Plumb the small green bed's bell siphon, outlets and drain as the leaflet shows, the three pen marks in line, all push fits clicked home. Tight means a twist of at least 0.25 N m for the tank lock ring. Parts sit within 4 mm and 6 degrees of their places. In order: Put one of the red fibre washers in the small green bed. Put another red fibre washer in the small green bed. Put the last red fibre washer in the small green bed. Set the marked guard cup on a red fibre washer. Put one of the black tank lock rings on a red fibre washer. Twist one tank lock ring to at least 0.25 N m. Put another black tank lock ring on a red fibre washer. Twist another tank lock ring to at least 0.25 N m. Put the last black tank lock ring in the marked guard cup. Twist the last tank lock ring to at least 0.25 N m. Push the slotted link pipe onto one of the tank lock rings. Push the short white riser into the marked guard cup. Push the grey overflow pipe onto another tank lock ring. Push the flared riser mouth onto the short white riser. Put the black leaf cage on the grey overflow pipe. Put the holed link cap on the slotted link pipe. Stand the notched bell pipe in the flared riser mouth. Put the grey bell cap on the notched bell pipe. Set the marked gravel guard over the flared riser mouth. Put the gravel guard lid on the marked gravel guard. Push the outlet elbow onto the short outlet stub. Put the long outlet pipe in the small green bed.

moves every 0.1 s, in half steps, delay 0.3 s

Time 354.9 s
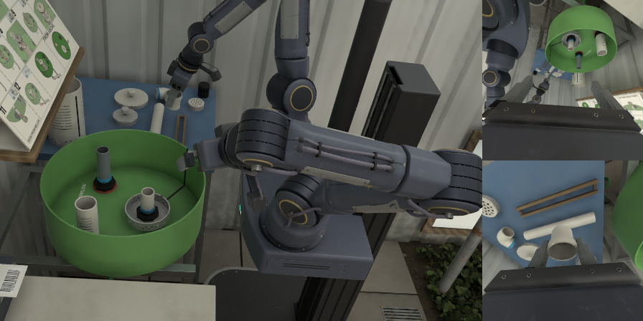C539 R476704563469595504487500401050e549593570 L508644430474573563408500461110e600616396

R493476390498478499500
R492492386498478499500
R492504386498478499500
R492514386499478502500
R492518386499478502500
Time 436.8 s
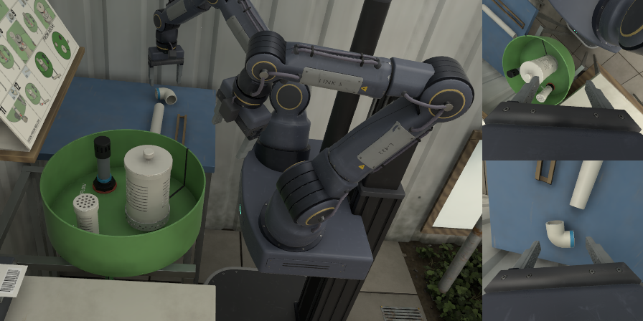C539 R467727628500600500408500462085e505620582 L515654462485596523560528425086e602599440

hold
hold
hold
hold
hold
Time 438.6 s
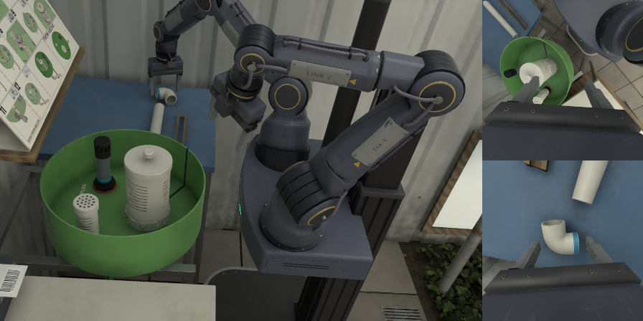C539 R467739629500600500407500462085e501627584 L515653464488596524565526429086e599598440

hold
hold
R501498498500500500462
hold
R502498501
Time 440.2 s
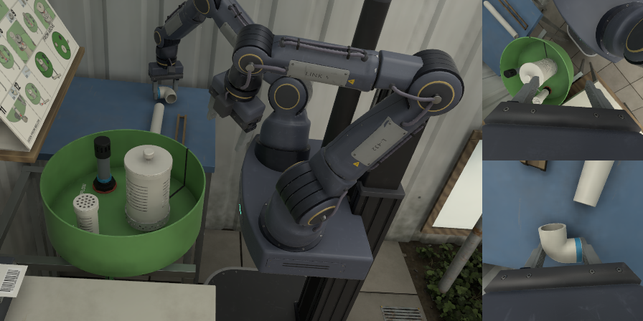C539 R467738628499600498407498462059e502625584 L514653465490596526568525431086e597597439

R507404436477496508500 L487504503508492486500
R508408425470494510500e556450486 L480506505512488480500
R506414417468492512500e555458490 L473506507517484476500
R508422413466492511500 L469506506518484472500
R509428409463492513500 L469506508518484472500
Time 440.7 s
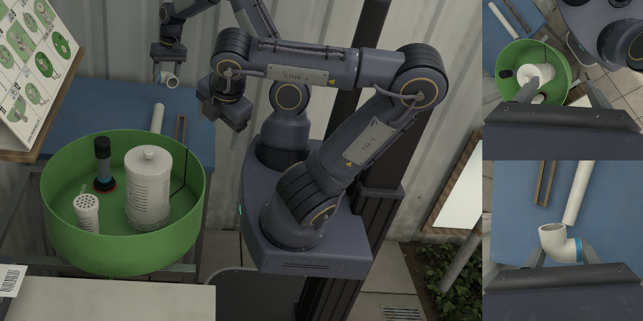C539 R468712611491597477410482460059e517610580 L509655466503594534577520440086e586593434

R511436410463492513500 L470506510518484472500
R510442411463494513500 L472506511518482472500
R510450411463494513500 L470506510518482472500
R509454413463492515500 L470506512518484474500
R511456414463492515500 L470504512518484472500
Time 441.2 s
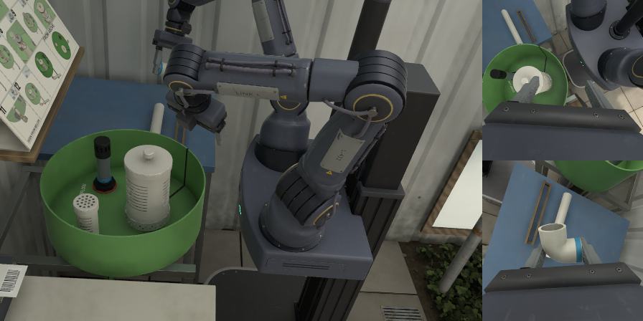C539 R470696590484585449415462463059e530602580 L501657469519585550588507454086e564593418

R513460416465492513500 L470504512518484472500
R512462412463492513500 L469504514518482472500
R509462413463492513500 L469504514516482473500
R511462410463492513500 L469504516516482471500
R511462408465492513500 L468504518518484472500
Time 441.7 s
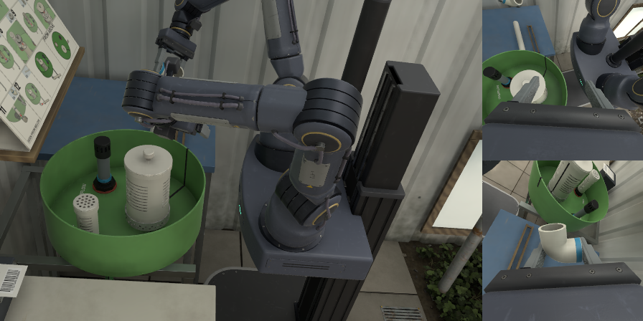C539 R472685566480561424424441473059e537600580 L492658472531568566594489467086e545601406

R512460404465492515500 L467504516518484472500e448538471
R511460399465492515500 L468504518518482472500
R510462395465492513500 L469504521518482472500
R508464394466494511500 L471504523518482474500
R505466393470494510500 L470506527518484474500
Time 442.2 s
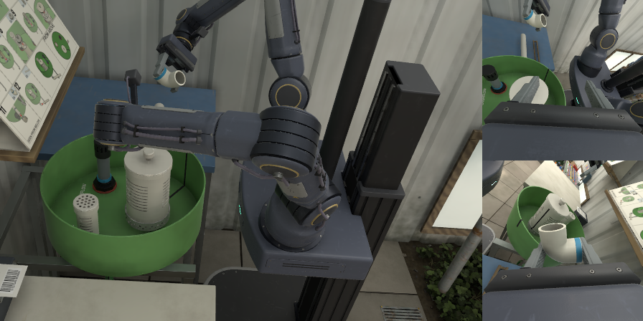C539 R475675541480530407434426490059e537599580 L483659477535547581592468479086e531610399

R501470390475494510500 L471506531518484472500
R498478396479496507500 L473506536516484473500
R498484404486498506500 L478508544515484475500
R497490427493498504500 L489508547511488482500
R497494451e479504480 L501508542507494490500
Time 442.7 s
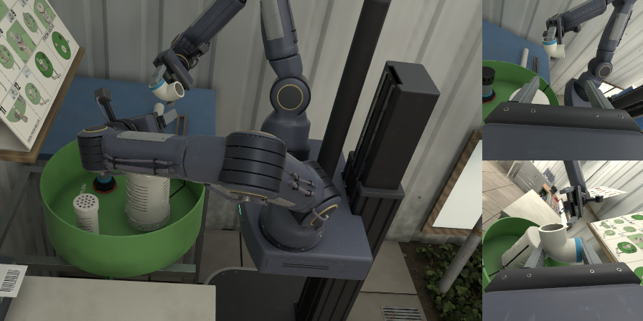C539 R475666510484502401441420508059e530601577 L473661486530523593583446486086e521618396

R498498477 L505502526
R500500492 L504500509500498500500
hold
hold
hold
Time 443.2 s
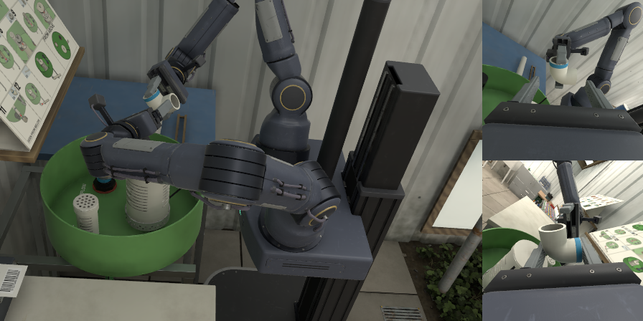C539 R474666500485500401442419509059e526601574 L473663493528517595580441487086e516622397

hold
L501498502
R503500503
hold
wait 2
L510502525
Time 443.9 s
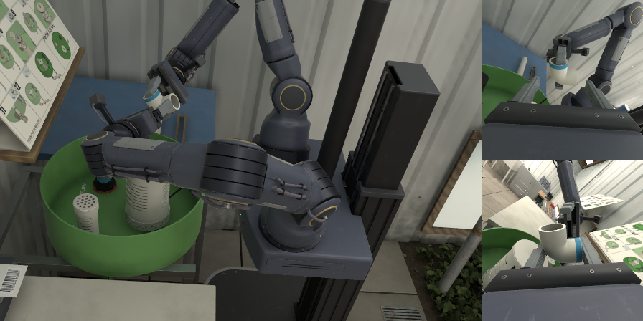C539 R474666501485500401442419509059e526601574 L473663493527517595580441487086e516622397

L515506550
L520508562e475510514
L520510562
L519510557
L518506548
L512504530
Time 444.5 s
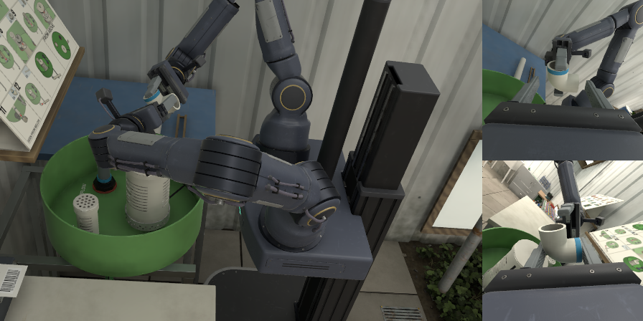C539 R474666501485500401442419509059e526601574 L476665505528517595580441487086e512623400

hold
hold
L502498499500500500464
L502498499
hold
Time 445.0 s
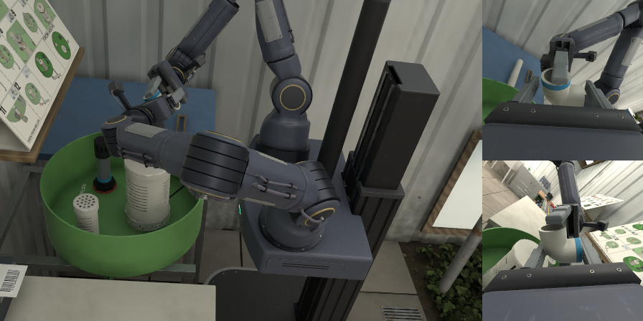C539 R474666501485500401442419509059e526601574 L478666512527517595580441487086e509624402

hold
hold
hold
hold
hold
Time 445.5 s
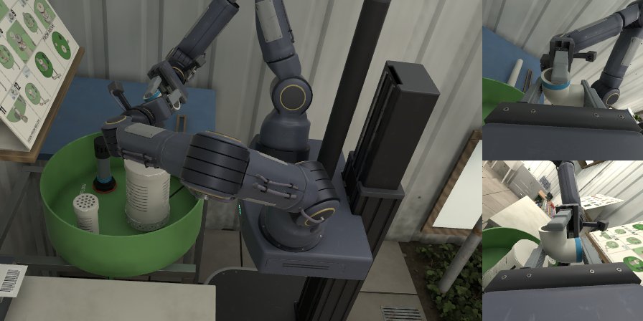C539 R474666501485500401442419509059e526601574 L478666512528517595580441487064e509623402

R502498501498500499523
hold
hold
hold
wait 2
R503500511
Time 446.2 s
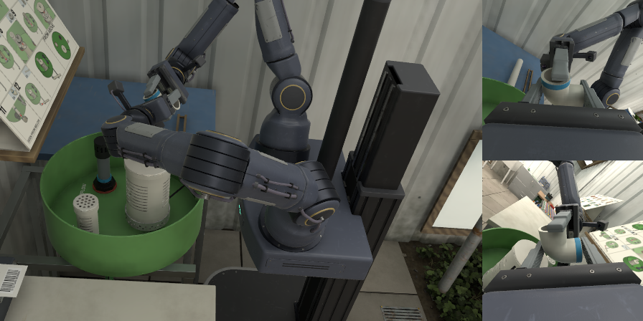C539 R474666501485499401442419510081e525602574 L478666512527517595580441487064e509623402

R507502535502502501500
R509506565507504496500
R509514588515506492500
R504524592522508487500 L500500500499498502500
R498528581530512483500 L496500499497496503500
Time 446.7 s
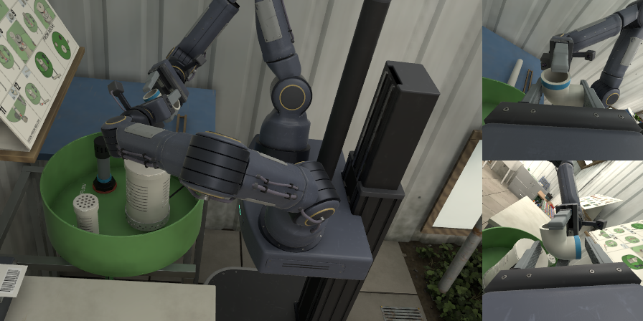C539 R475666506484500401442419509082e528601576 L478666511527517595580441487064e509624402

R495530563532514482470 L490502497495492503500
R494532550532514482500 L487504494495488505500
R493532542532512482500 L481506493492484506500
R492530535530512481500 L479506492490480508500
R491532533532514482500 L477506494489478509500
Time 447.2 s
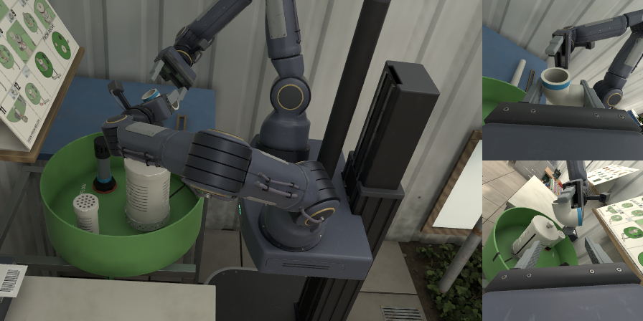C539 R474673527476526407431428497082e540597577 L476667511523520595581442492064e511622402

R491532531532514482500 L475506491489478509500
R490532528532514482500 L474506491487478509500
R490536528532514482500 L474508491487478509500
R492540529530512481500 L475506491490478508500
R494544529530512481500 L475506491490478508500
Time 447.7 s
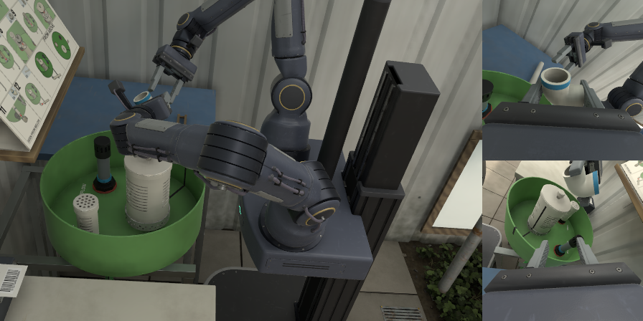C539 R472682536473556422419443488052e545595575 L470669509503530595585449513064e517616403

R494546529532514482500 L476506489489478509500
R494550529532514482500 L476506489489478509500
R494556529532514482500 L476506489487478509500
R494560529532514482500 L476506489487478509500
R495562532532514482500 L476506489489478509500
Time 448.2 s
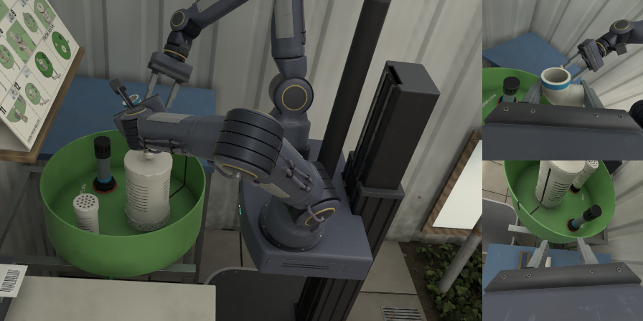C539 R469696545477582447408464484052e541595573 L462671506479540589583459537064e522611404

R495566532532512482500 L474506489489478509500
R496572530532512482500 L476504489489478509500
R496576530532514482500 L478504490490480508500
R496574530530514483500 L482504491490482506500
R497568526527510485500 L486502492492486506500
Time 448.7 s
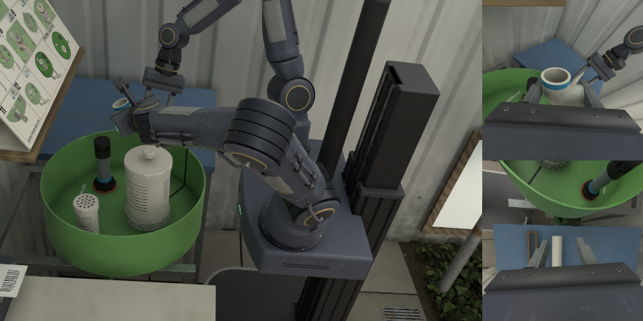C539 R467714553488596476402485488052e526598564 L454673504459546578576471558064e525608406

R499556520522508489500 L491502493495490505500
R501540513514506494500 L495502496497492503500
R502522509507504496500 L497500497498494501500
R501508504
hold
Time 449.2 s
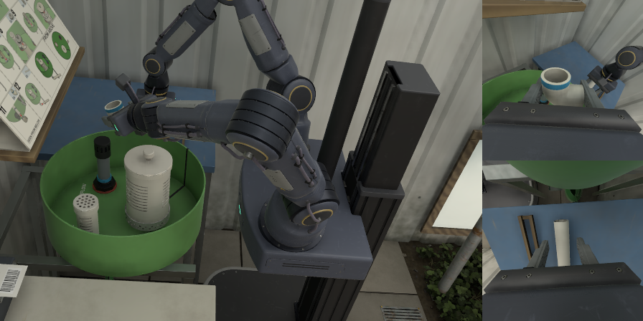C539 R466730559499600498400498495052e509606551 L451674502448549570570478568064e525607408

hold
L502498501
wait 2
R501498498
hold
R502498499
hold
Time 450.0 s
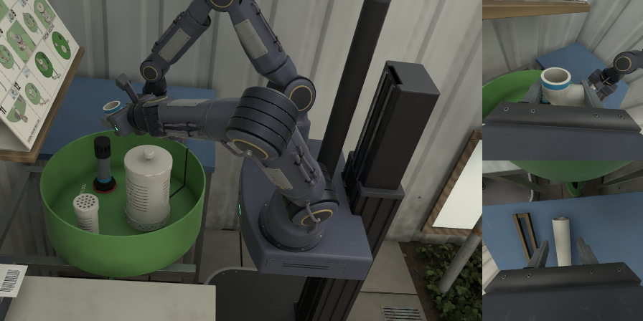C539 R466732560500600500400500496052e508607550 L450674502446549569569478569064e525606409

R502498501
R502508501
R502526501
R501540502
R503542503502500499500
R504530501
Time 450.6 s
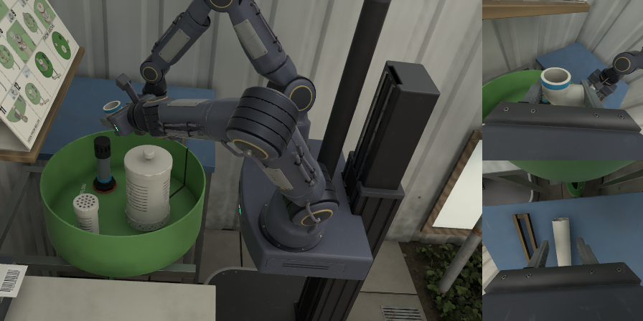C539 R466735560500600500400500496052e506609550 L450674502446549569569478569064e525606409

hold
R502502501
hold
hold
R502498501500502500467
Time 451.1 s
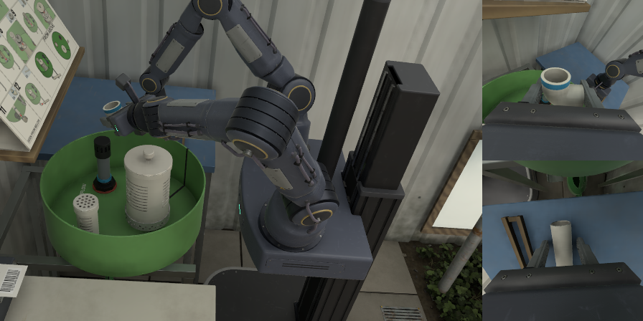C539 R466741560500600501400500496052e502613550 L450674502446549569569478569064e525606409

hold
hold
R501498498
hold
hold
R502488501
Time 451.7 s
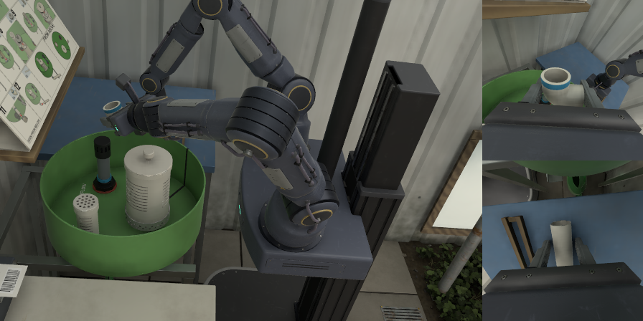C539 R466741560501600501400501497033e502613550 L450674502446549569569478569064e525606409

R502466501499498502500
R503440497
R505418491499496502500
R506406485501494504500
R506400479500494508500
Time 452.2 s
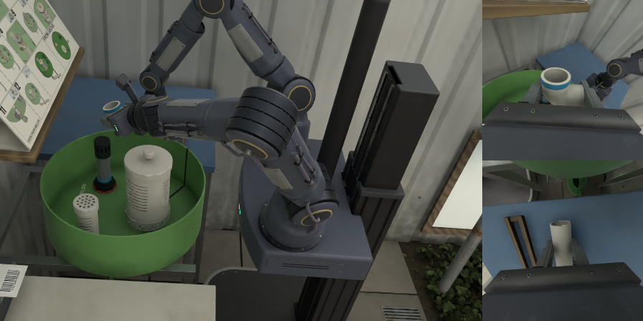C539 R466736560500600500400500497032e506609550 L450674502447549569569478569064e525606409

R508402471499492510500
R512402464499488510500
R511406460499486512500
R511416460499486512500
R510432463499488512500
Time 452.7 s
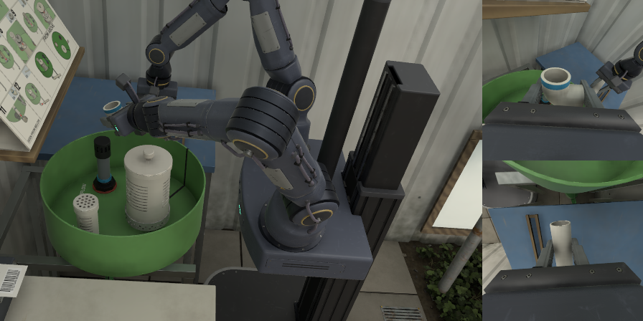C539 R467711554493600499401493490032e529595550 L450674502447549569569478569064e525606409

R507450473500492508500
R506472485499494504500
R502488492
R502496499499500502500
R502498501
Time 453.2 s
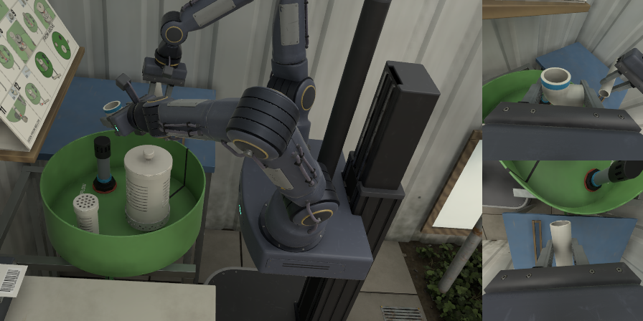C539 R470692545484599497403483480032e544591556 L450674502446549569569478569064e525606409

hold
B497500500
B489500501
B478500501
B466500501
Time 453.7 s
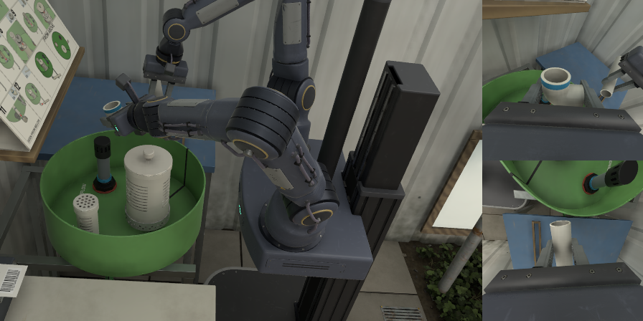C539 R470692545483598496404483480032e545591556 L450674502447549569569478569064e526606409

B455500502
B446500502
B440499502
B437499502
B434499503
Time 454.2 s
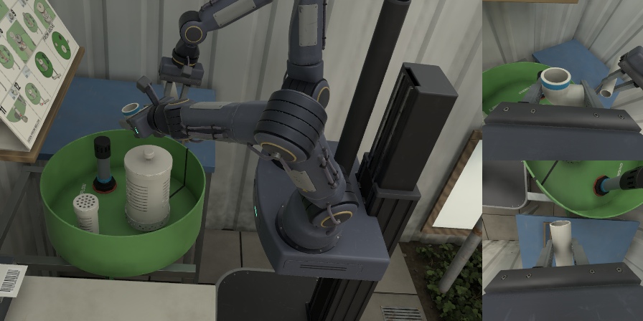C539 R489692545483599496404483479032e564591557 L470674501446549568568478570064e546606409

B434500503
B437500503
B440500502
B447500502
B454500502
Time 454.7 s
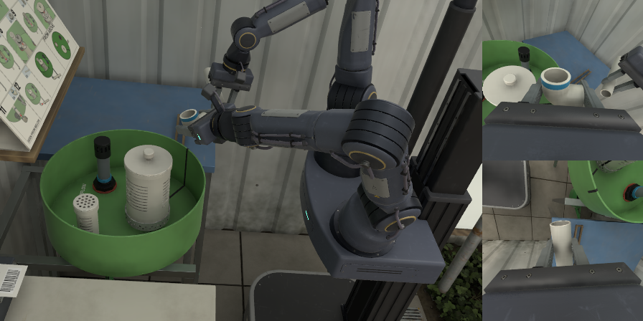C539 R523692544483598496404483478032e598591557 L504674501445549568568478570064e581606409

B465499502
B476499501
B489500500
R498500499
hold
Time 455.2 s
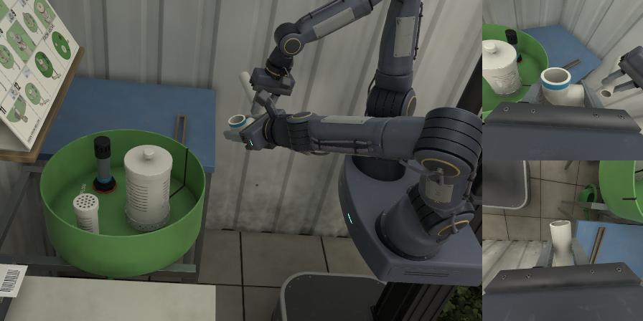C539 R544692544483598496404482478032e619591557 L526674501445549567567479571064e603606410

hold
hold
hold
R502502501 L502502501
R502510501e498512499 L500510500e498512499
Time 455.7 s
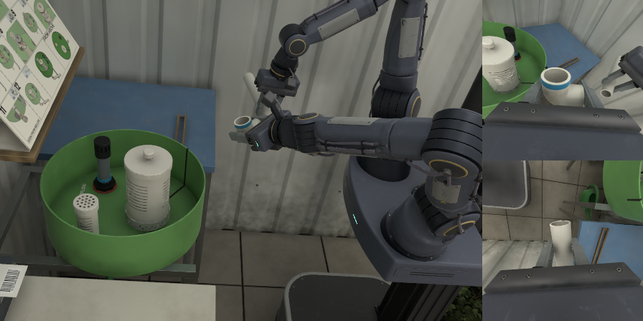C539 R545692544483598496404483478032e620591557 L527674501445549567567478571064e604606410

R502520501e500524500 L501520498e501522502
R502528501e500534500 L502530499e503532503
R502538501e499540498 L504538501e498540499
R502546499e495542496 L504548501e491550493
R502552501e491544493 L502554499e488556490
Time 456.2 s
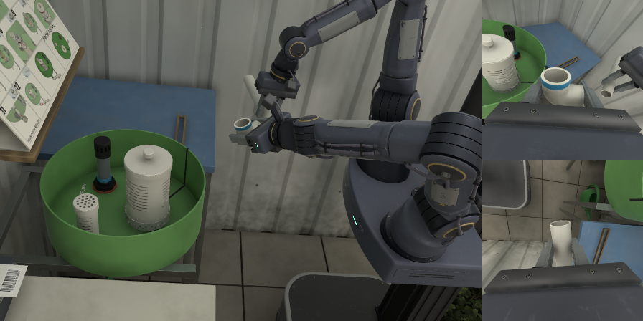C539 R545696545483598496404483478032e620595557 L527677501445549567567478571064e604611410

R502548501e495544496 L501548498e493550496
R502540501e500542500 L502538501e499542502
R502538499e500542500 L502538501e501540502
R502538499e498542499 L502540501e499542502
R502540501e499542498 L502542501e498544499
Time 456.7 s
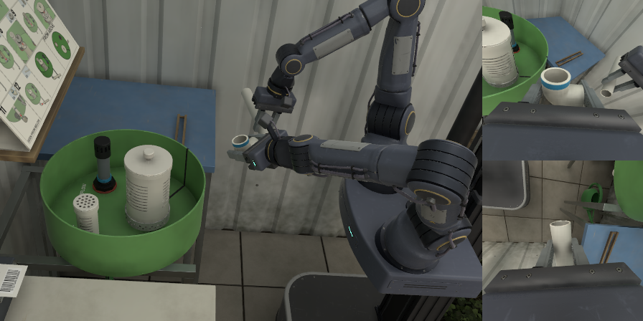C539 R545709544483598496404483478032e619607557 L527690501445549567567478571064e602624408

R502540501e500542500 L502540501e501542502
R502542501e498544499 L502540499e502542501
R502542501e499542498 L502542499e498544499
R502540501e499542498 L502540501e500542500
R502538501e500542500 L502538501e499540502
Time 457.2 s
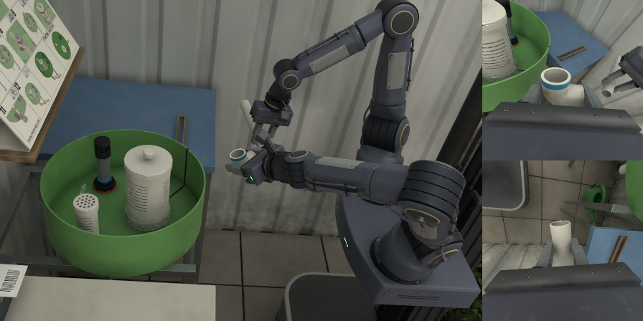C539 R545721544483598496404483478032e619618557 L527703501445549567567478571064e602635408

R502540501e498542499 L502540501e500542500
R502540501e498542499 L502540501e498542499
R502540501e499542498 L502540501e500542500
R502538501e500542500 L502538499e501540502
R502538501e500542500 L502538499e501540502
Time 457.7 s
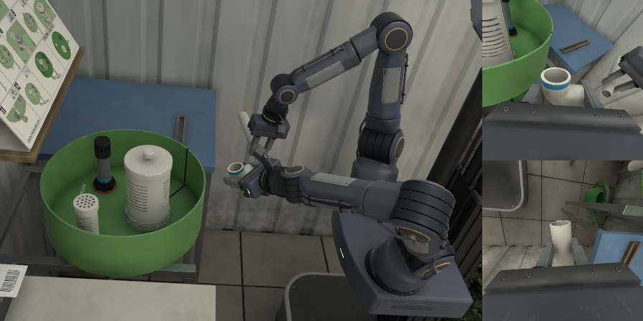C539 R545731544483598496404483478032e619629557 L527713501445549567567478571064e602646408

R502540501e498542499 L502542501e499542502
R500538500e501542498 L502540501e499540502
R501536498e500542500 L502536501e501538502
R502532499e504540501 L502532501e507534506
R502526501e505538504 L502526501e511528511
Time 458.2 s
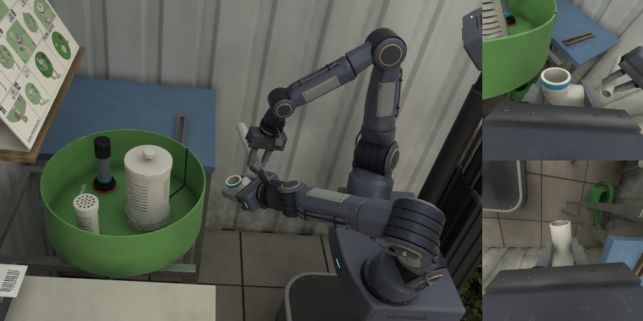C539 R545743544483598496404483478032e619640557 L527725501445549567567478571064e602658408

R502514501e503524503 L502514501e508516508
R502506501
L502500501
hold
hold
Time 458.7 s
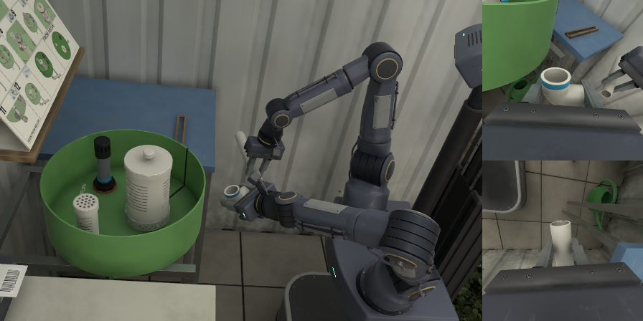C539 R546749544483598496404483478032e620648558 L527731501445549567567478571064e604663410

hold
R505502497500498500500 L501516498498496499500
R508504492 L499536496494492498500
R509506490500496500500 L498562493492484500500
R511508489501494502500 L496582491488480499500e436554484
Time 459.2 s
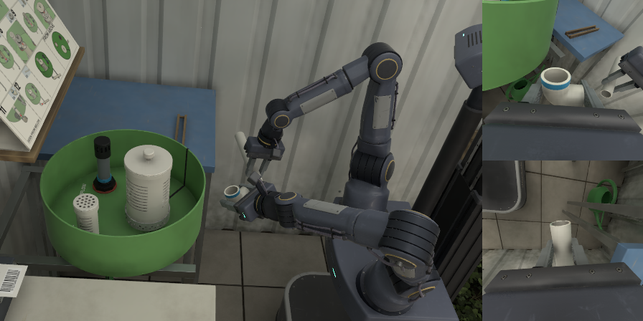C539 R546749544483598496404483477032e620648557 L527732501444550567567479572064e603664410

R514510485501494502500 L491594487488476499500e427562494
R517510484500494500500 L491602489485474500500e417572506
R516512480500492500500 L485606486485470500500
R518514480499490502500 L481604484487470503500
R521514477499490502500 L473604484488470505500
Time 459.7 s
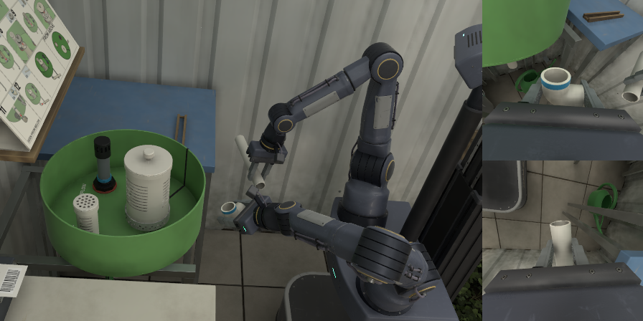C539 R549752541483598495405482473032e621648557 L525755498434556550552486584064e586679407

R521514477499490502500 L467602485490470508500
R521516477500490500500 L457596484490470512500
R521516477500490500500 L447588483491470516500
R521516477501490502500 L432576483496472522500
R521514477501492502500 L421558484499476527500
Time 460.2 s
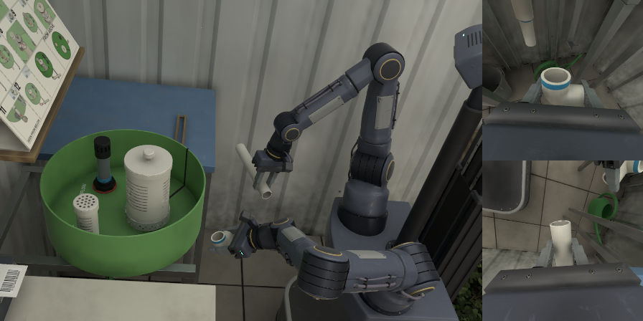C539 R553756535482598493408481465032e621648557 L518779495423557527530496595064e566704416

R520512479499492502500 L409544483502478530500
R518512480500492500500 L402532485502482530500
R515510483499492502500 L398526486503484528500
R514510485499494502500 L395520488503486526500
R514508487500494500500 L399514489503490519500e495544542
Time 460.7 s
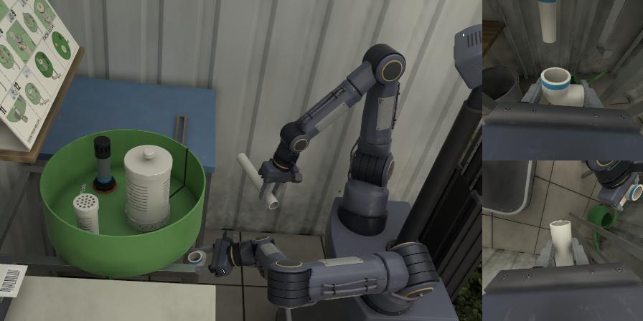C539 R558760529482598492412480458032e621647554 L497797491408539506507502600064e558728426

R511506489 L405508490501494513500
R508504492500496500500 L423502493
R506504493 L445498495501498502500
R505500495 L471494498
hold
